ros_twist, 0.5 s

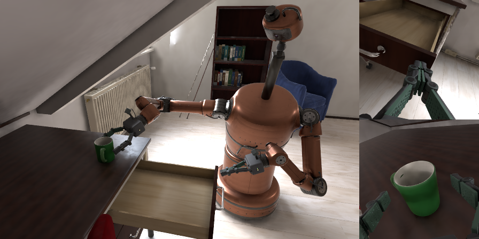R 695 -736 221, 77 -54 -34, -57 -82 0, 125. L 564 -201 58, 19 -91 -37, -98 -20 0, 0. Camera 1453 -246 742, -89 -18 -42, -21 98 1

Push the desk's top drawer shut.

right_twist: {linear: {x: -0.110, y: 0.078, z: 0.033}, angular: {x: 0.00, y: 0.00, z: 0.00}}
right_gripper: {position: 0.125}
left_twist: {linear: {x: 0.001, y: -0.197, z: 0.000}, angular: {x: 0.00, y: 0.00, z: 0.00}}
left_gripper: {position: 0.000}
